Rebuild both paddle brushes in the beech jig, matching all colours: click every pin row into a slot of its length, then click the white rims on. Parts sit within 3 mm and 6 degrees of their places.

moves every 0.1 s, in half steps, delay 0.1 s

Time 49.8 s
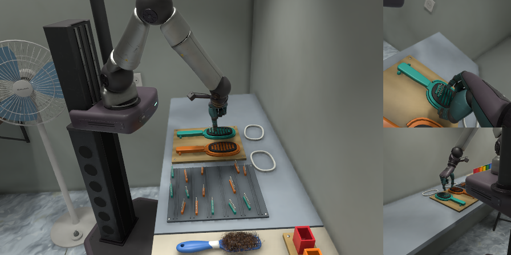C530 R515646505500600500498500600032t514514624i515580625m507543571r490541561l478540556e471524454

R521500370500492500500r500500502l500500502
R521502370r500500502
R521502370500494500500
R521502370500494500500
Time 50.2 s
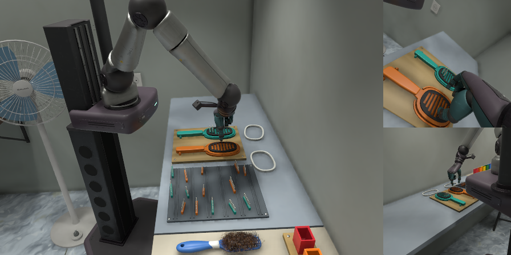C530 R519645483500600500494500600033t515514624i515580625m507543574r490540565l479539559e468526448

R521502372498494500500
R521502372498494500500
R523502372498494500500m500500501
R523502372500492500500
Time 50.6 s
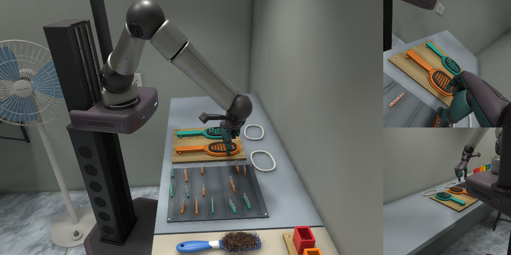C530 R523646461500600500491500600033t515514624i515580625m507543574r490540566l479539559e467532441

R521502372
R521502372500494500500
R521502372498494500500
R523504372498494500500
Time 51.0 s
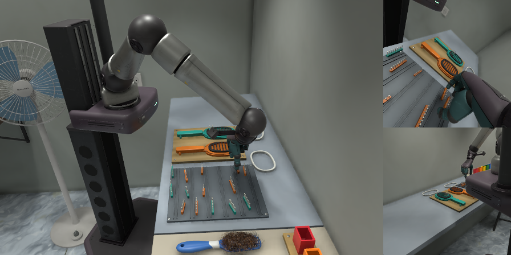C530 R526646439500600501487499599033t515514624i515580625m507543575r490540566l479539559e468540435

R520504376498494500500
R519510387498494500500
R514514403
R511522433
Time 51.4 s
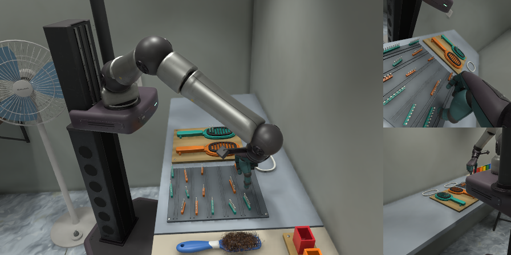C530 R530647418500600500484500599033t515514624i515580625m507543575r490540566l479539559e472553430

R507526459
R502520482
hold
R498502500500500500500
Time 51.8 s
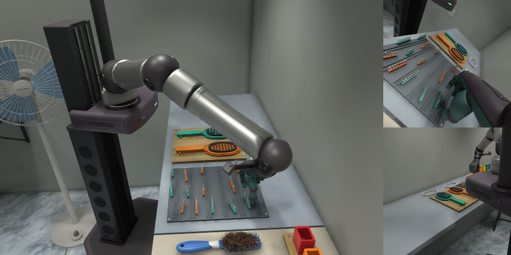C530 R532651409500600500483500599033t515514624i515580625m507543575r490540566l479539559e475562428

hold
hold
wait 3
R499496504
hold
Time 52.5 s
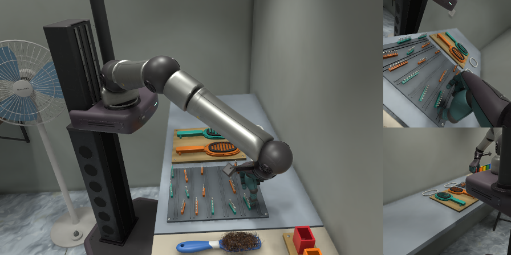C530 R532651408500600500483500599033t515514624i515580625m507543575r490540566l479539559e475563428

hold
hold
hold
R498514502
R496528503t500501500i500499500
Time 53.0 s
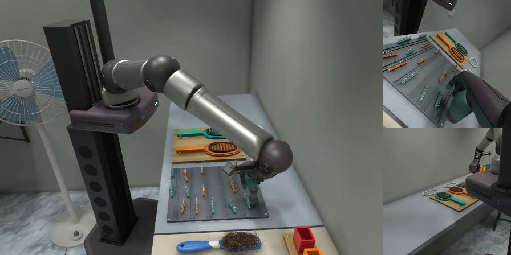C530 R532651409500600500483500599033t515514624i515580625m507543575r490540566l479539559e475563428

R496536503t500502500i500498500m500500499r500500499l500500499
R496532501t500500501i500500501r499500500l501500500
R498520502t500502500i500499500r500500499
R498510502t500500501m500500501r500500501l500500501
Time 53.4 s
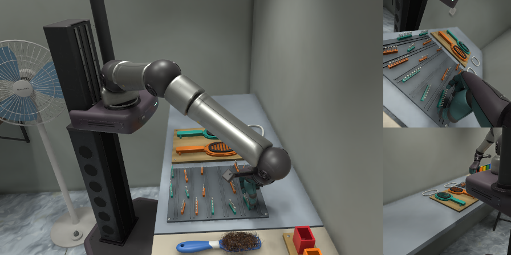C530 R532657409500600500483500599032t515515624i515579626m507543574r490540566l479539559e476566427

Rt500501500m500500501
Rt500505500i500495500
hold
Rt500505500
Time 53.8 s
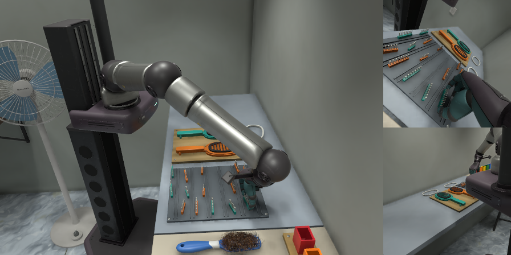C530 R532658409500600500483500599028t515517625i515576625m507543575r490540567l478539560e476566427

Rt500501500i501499500m500500499r500500499l501500499
Rm500500498r500500498
Rl500500498
Ri500498500
Rm500500499r500500499l500500499
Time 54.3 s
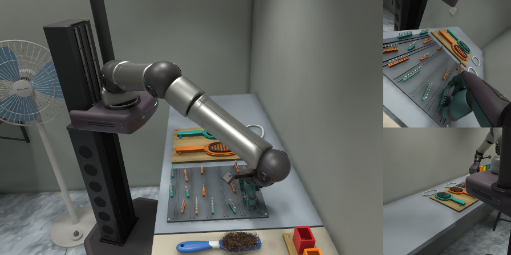C530 R532658409500600500483500599027t515517625i516576625m507543573r490540565l479539559e476566427

hold
Ri500499500
hold
R498486502
R498468502
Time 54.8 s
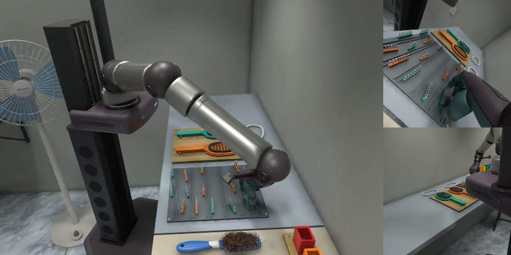C530 R532658409500600500483500599027t515517625i515576626m507543572r490540564l479539558e476566427

R495448520498502502500t501503500i500498500
R493440554498504504500
R490446590495506507500
R487464615495506507500t500502499e493406539
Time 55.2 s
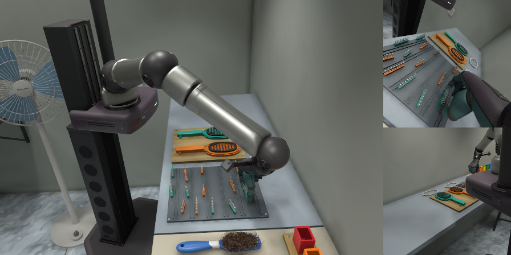C530 R531651411499600499484501599027t516518625i515576626m507543572r490540564l479539558e474560428

R484480627495506509500
R483490631497506510500
R483494633497506510500
R483496633497506510500
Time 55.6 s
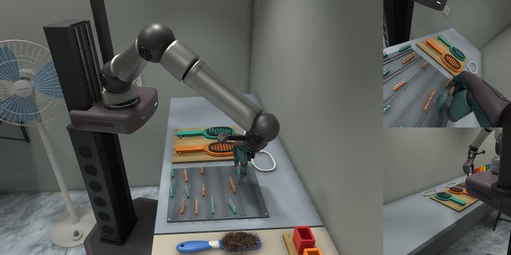C530 R529646434493600496487503599027t516518624i515576626m507543572r490540564l479539558e473544435

R483496635495506507500
R483494633495508507500
R483494633497508508500
R483496633497508510500
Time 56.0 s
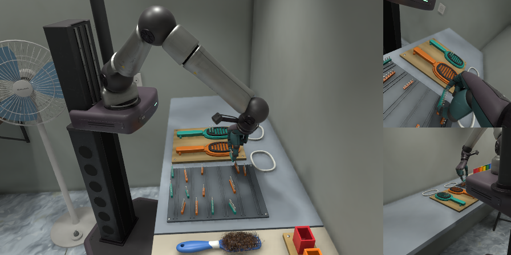C530 R526646456488599493491506599027t516518624i515576626m507543572r490540564l479539558e474535443

R483496633497506510500
R483496633497506510500
R483494633497506510500
R483496631497506510500
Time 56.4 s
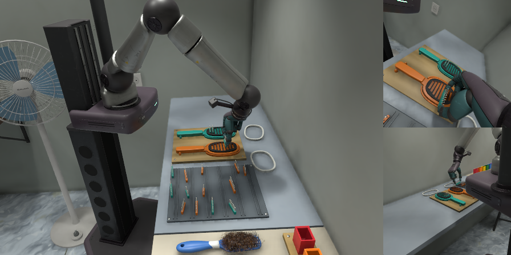C530 R523645476483598492494507600027t516518624i515576626m507543572r490540564l479539558e476530451

R483498631497506508500
R483500631497506508500
R480506620497506508500e529494558
R480518606497506506500
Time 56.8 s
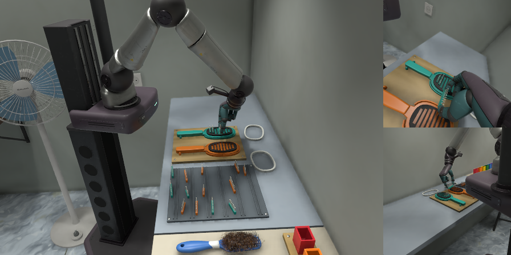C530 R521645498478597490497509600027t516518624i515576626m507543572r490540564l479539558e481527460

R480528578
R482534546
R485530520
hold
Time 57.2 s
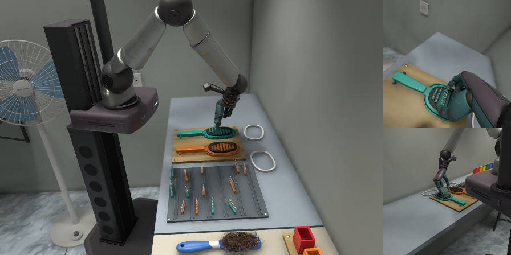C530 R517650514474596490500511599027t516518624i515576626m507543572r490540564l479539558e485528467

hold
R498500500500500500500
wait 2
R498500498
hold
R499500496
R499500496
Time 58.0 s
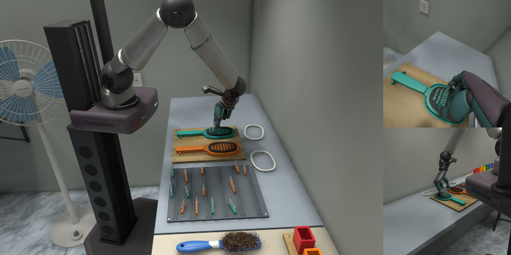C530 R517652514474596490500511599027t516518624i515576626m507543572r490540564l479539558e487530467

R499500496
hold
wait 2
R500500502
R503502504
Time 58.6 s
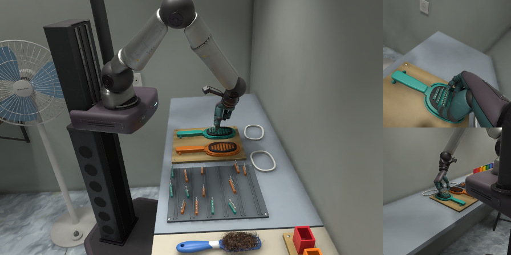C530 R517652513474596490500511599027t516518624i515576626m507543572r490540564l479539558e487530467

R507506507
R505506507502500498500
R498504502506498485500
R488504498512498471500
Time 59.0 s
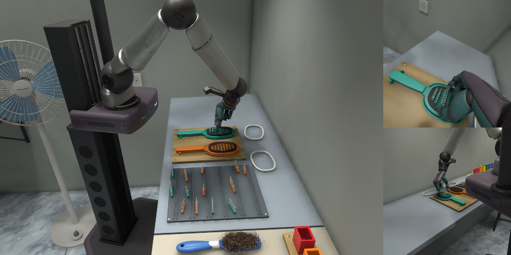C530 R518653514475596490500510599027t516518624i515576626m507543572r490540564l479539558e488531467

R481504491515498462500
R479506491517498460500
R485504492512500469500
hold
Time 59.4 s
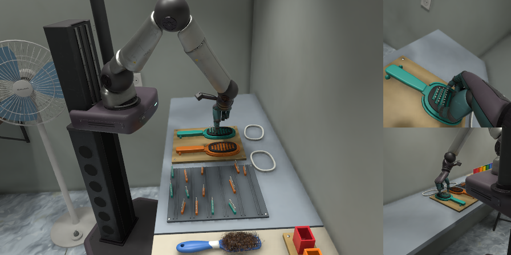C530 R517654514493600497500503600027t516518624i515576626m507543572r490540564l479539558e482531458

hold
Rt499501500
hold
R498500500
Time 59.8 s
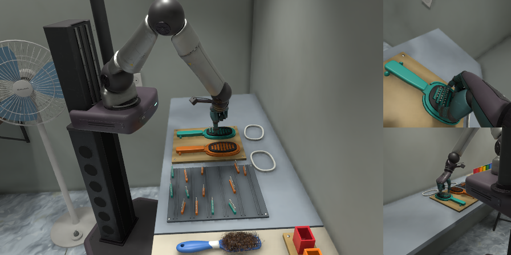C530 R516654514500600500500500600027t515518624i515577626m507543572r490540564l479539558e480531453

hold
Rt500502500
R498500502
hold
hold
Ri500497499
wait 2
Rt501506500i501494500
R500502500t501511499i501489499m500500497r500501498l500500498
R500510500t502516498i502485498r500500497
R498516500m500500497l501501498
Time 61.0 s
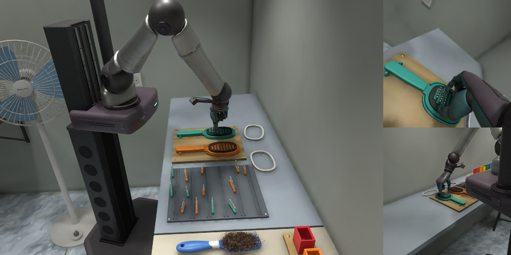C530 R516654514500600500500500600026t515518624i515575625m507543572r490540564l479539558e480531454

R498516500t501516497i501485497m500500497r500500497l501501498
Rm500500497r500500497l501501498
Rt501512498i501490498m500500497l500500498
Rt501508499i501493499m500501498r500501498l500500498
hold
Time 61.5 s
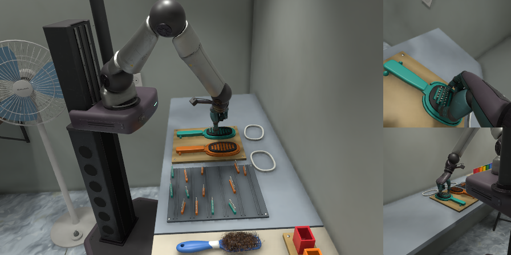C530 R516655514500600500500500600025t515518624i514574625m507543566r490540559l479540554e481532453

Rm500500501r499501500l500500501
Rt501507500i501495500l500500501
R498504498t500502500i500498500m500500501r500500501
R498500498t500499500i500501500m500500499r501500500l500500499
R498496498t500497500i500503500
R498492498t500499500i500501500
R496474498t500498500i500502500
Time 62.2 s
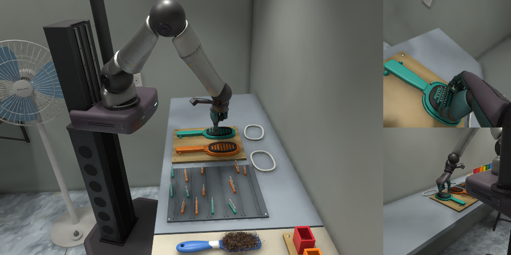C530 R516655514500600500500500600028t515517624i514576625m507544566r491541559l478540553e480532453

R493454493t500493500i500507500m500500502r500499501l500500502
R476444469500498500500m500500505r499500503l501499504
R456448438500496500500t500495500m500500506r499500504l500499504
R437466411500496500500m500500506r499500504l500499504e421460472
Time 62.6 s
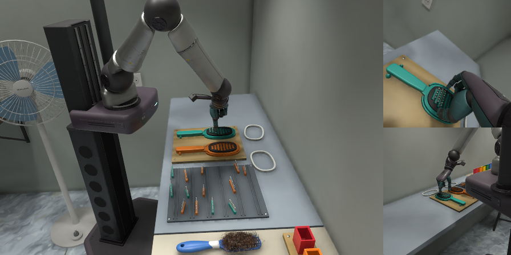C530 R515649513500600500500500600037t515511624i514582625m507544567r491541560l478540555e476528454

R427484396500496500500r500500502l500500502e421470468
R423496391500494500500r500500502l500500502
R422502389m500500501r500500502
R422502389500494502500
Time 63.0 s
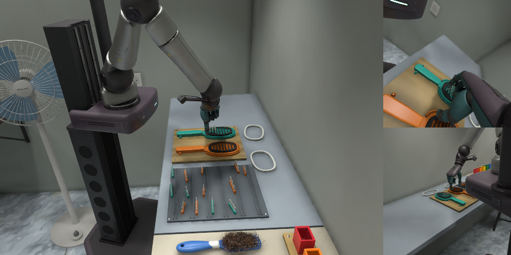C530 R504645497500600500497500600039t515509624i515584625m507544573r490541564l478539558e462522448

R422502389l501500501
R421502391500496502500
R421504391500496500500
R421504391500494500500
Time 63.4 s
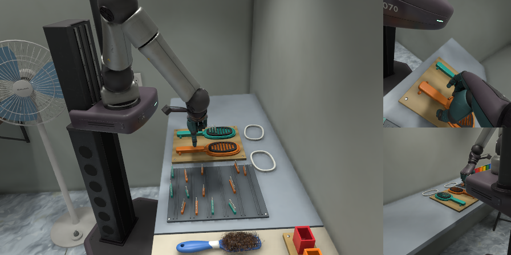C530 R491646478500600500495500600039t515509624i515584625m507544574r490541566l479539560e449520443

R425506392
R432510403498496502500
R440516416498496502500
R457524440
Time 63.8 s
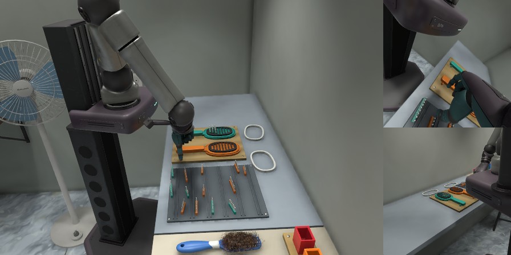C530 R479647460500600500492500600039t515509624i515584625m507544574r490541566l479539560e439520440

R472528464e499518480
R486522484e506514487
R495512495500500500500e507506495
hold
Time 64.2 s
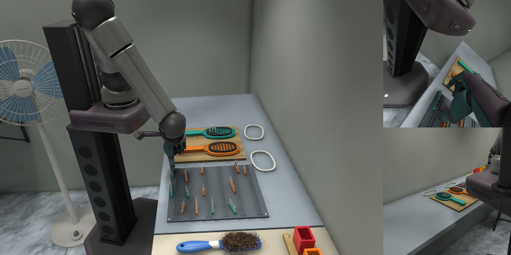C530 R473651451500600500490500600039t515509624i515584625m507544574r490541566l479539560e437523436

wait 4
R500498502
hold
hold
R498514502500498500500
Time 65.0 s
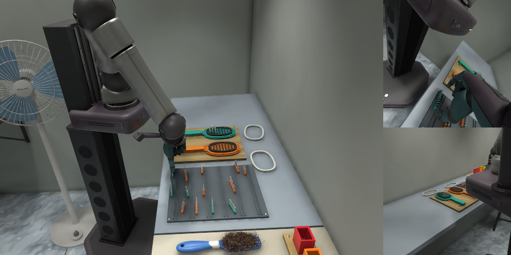C530 R473651451500600500491500600039t515509624i515584625m507544574r490541566l479539560e438523436

R494528499500496500500i501498500
R494536499t500501500i501497500l500500499
R496532499t500501500i500499500l500499500
R498522500t500502500l500499500
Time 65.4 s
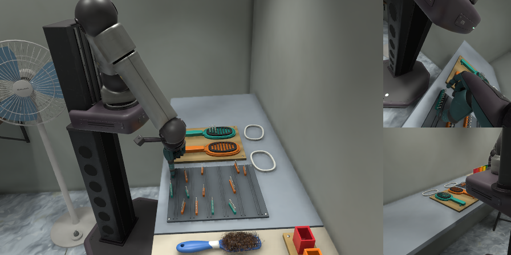C530 R472655451500600500489500599038t515510624i515582625m507544574r490541566l479539559e439526434

Rt500501500l500500501
R498502502
Rt500504500i500495500l500501500
hold
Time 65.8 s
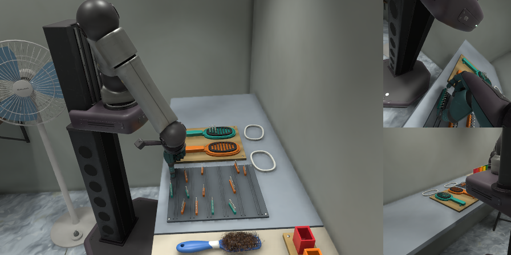C530 R472658451500600500489500599037t515511624i515582625m507544574r490541566l479539560e440528432

Rt500504500i500495500
Rt500501500i500499500
Rm500500499r500500499l501500499
hold
Rt500502500i500498500l500500498
Rm500500499r500500499
Rl500500499
hold
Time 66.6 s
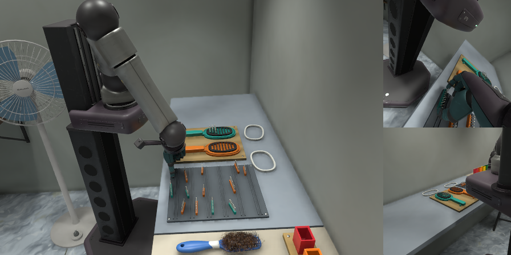C530 R472658451500600500489500599034t515512625i515579625m507544572r490541564l479539558e440528432

hold
R500476502
R501450504
R510418513498502504500
R522404531495504505500
R547418560495504509500
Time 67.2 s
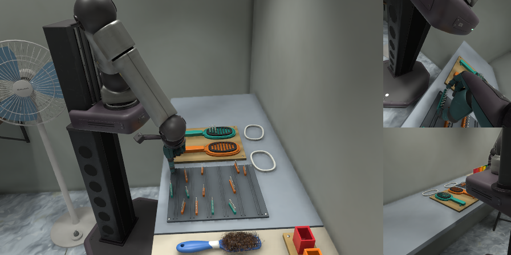C530 R473651452500600500489500599034t515512625i515579625m507544572r490541564l479539558e438523437

R565444587495504511500
R579472605494506513500
R586486612494506513500
R588494612495506511500
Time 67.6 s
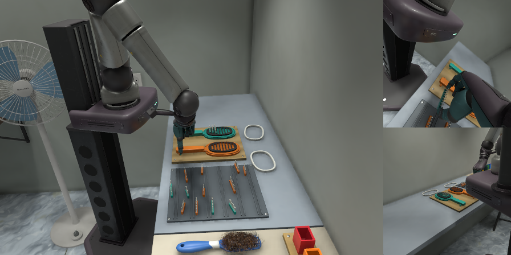C530 R480640461494600497491503600034t515512625i515579625m507544572r490541564l479539558e443515447

R588496612495506511500
R586496614495506511500
R586494614495506511500
R586494614496506512500
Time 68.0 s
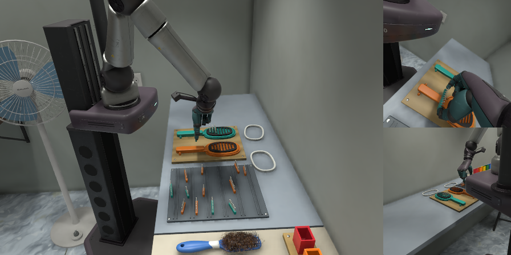C530 R497639482485599493495506600034t515512625i515579625m507544572r490541564l479539558e457517452

R586496612496508512500
R584502612496508512500
R581514607495506511500
R561540587
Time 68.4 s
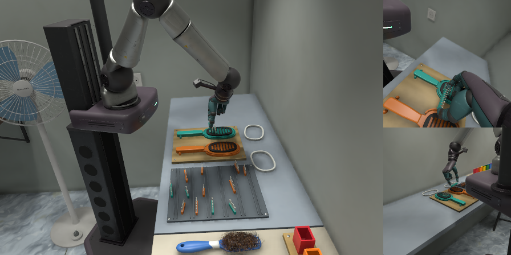C530 R510638499478597491498509600034t515512625i515579625m507544572r490541564l479539558e472521459

R536564561
R514568532
R500556514
R496534503
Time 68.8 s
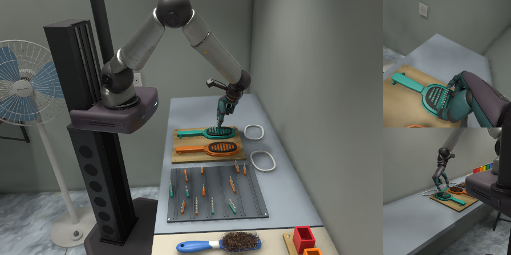C530 R520647514474596489499511599034t515513625i515579625m507544572r490541564l479539558e485530464

hold
hold
hold
hold
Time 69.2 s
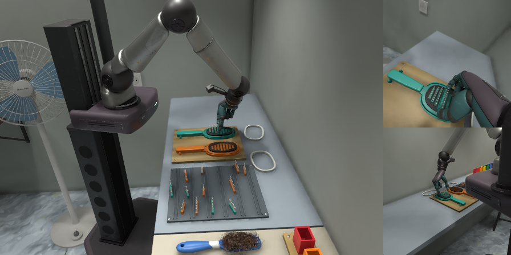C530 R520651514474596489499511599034t515512625i515579625m507544572r490541564l479539558e488532464

hold
hold
R496498498
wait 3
R500502500
R503504504e507504507
R505506507e511506509
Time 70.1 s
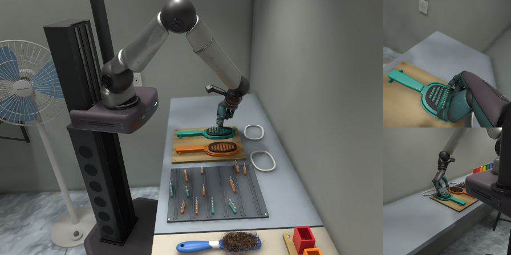C530 R520651514474596489499511599034t515512625i515579625m507544572r490541564l479539558e487532464

R505506507502500498500e507506505
R498506502506500485500
R488504496512498471500
R481504491515498460500
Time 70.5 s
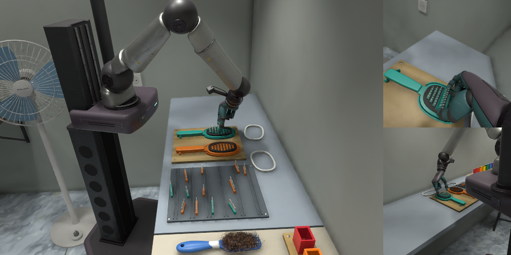C530 R521653515475596490499510599034t515512625i515579625m507544572r490541564l479539558e488533464

R481506490517498460500
R487504492512500469500
Ri501498500
hold
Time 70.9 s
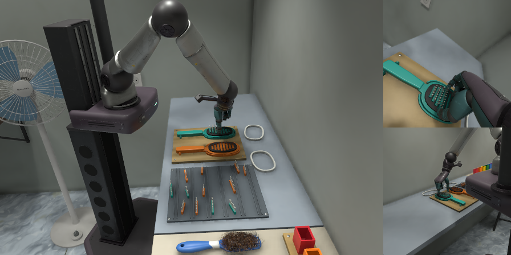C530 R519654514497600499500501600034t515513625i514579625m507544572r490541564l479539558e481533453

hold
hold
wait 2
R496502499
hold
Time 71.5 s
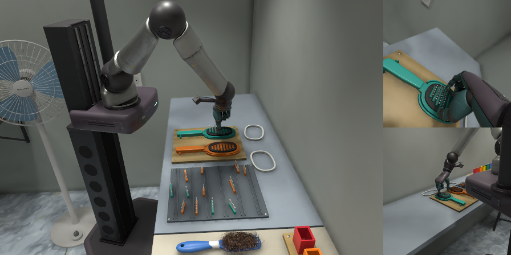C530 R519654514500600500500500600034t515513625i515580625m507544572r490541564l479539558e480533451

hold
Ri500498500
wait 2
R498502500t501505500i500494500
R498504500t501511499i501489499m500500497r500500498l500500498
R498512500t501515498i501485498r500500497
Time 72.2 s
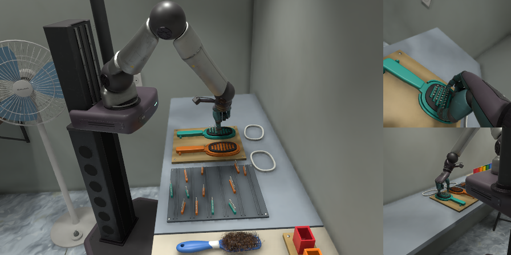C530 R519654514500600500500500600033t515513625i515579625m507544572r490541564l479539558e480534451

R498518500m500500497l501501498
Rt501516498i501485498m500500497r500500497l501501498
R498514498i502485498m500500497r500500497l501501498
R498512498t502511499i502489499m500500497l500500498
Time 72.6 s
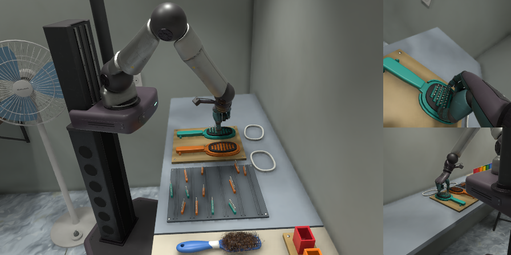C530 R519655514500600500500500600031t515514624i514578625m507544568r490541561l479540555e481535451

Rt501508500i501493500m500501498r500501498l500501498
hold
Rm500500501r500501501l500500501
R498508498t500504500i500496500r500500501l500499501
R498502498t500500499i500499500m500499500r500499500
R498498498t500498500i500502500
R498496500t500495500i500504500m500500499
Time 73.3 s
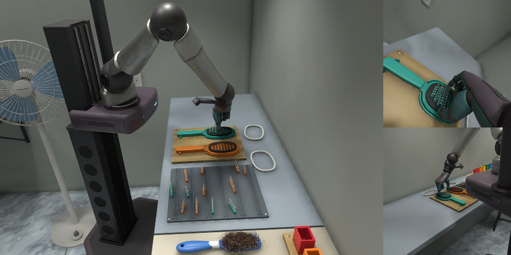C530 R519655514500600500500500600033t515514624i514579625m507544567r490541559l478540554e481535451

R498484498
R497466496
R485454476i500502500m500500502r500500502l500500501
R469454446500498500500m500500505r500499503l501499502
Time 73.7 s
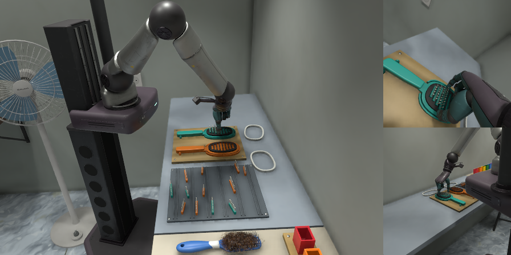C530 R519653514500600500500500600039t514509624i514583625m507544566r490540559l478540554e480533451

R454466415500496500500i501501500m500500505r500500502
R443482394m500500505r500500502l501499503
R440494387500496500500t500501500m500500504r500500502l500500502
R436500383500496500500l500500502e428488463
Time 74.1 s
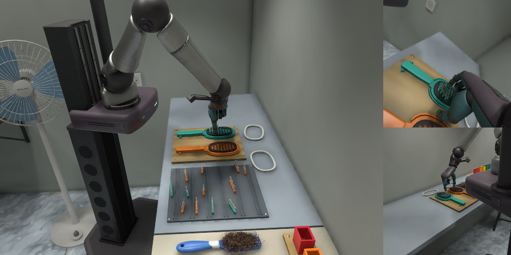C530 R513647502500600500498500600040t515509624i515584625m507544571r490540561l479539556e468527447

R436502383500494500500r500500502l500500502
R436502383r500500502
R438502385500496502500l500500502
R438502385500496502500m500500501r500500502
